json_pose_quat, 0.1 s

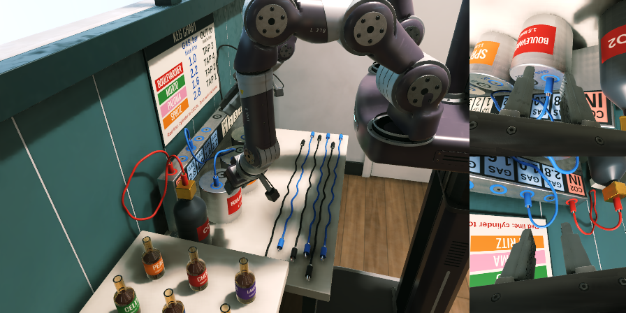R 502 53 337, 61 41 -68, -57 82 -2, 34. L 438 198 174, 45 -39 -80, 63 78 -2, 34. Base. Camera 170 891 740, 30 -79 -54, -95 -31 -7
{"right": {"position": [0.502, 0.053, 0.337], "rotation": [0.386, -0.278, 0.872, 0.112], "gripper": 0.034}, "left": {"position": [0.438, 0.198, 0.174], "rotation": [0.292, 0.315, 0.896, -0.113], "gripper": 0.034}, "base": [0.000, 0.000, 0.000]}

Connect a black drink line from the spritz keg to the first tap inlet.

{"right": {"position": [0.446, 0.040, 0.364], "rotation": [0.354, -0.322, 0.872, 0.103]}, "left": {"position": [0.417, 0.208, 0.164], "rotation": [0.202, 0.352, 0.909, -0.095]}}
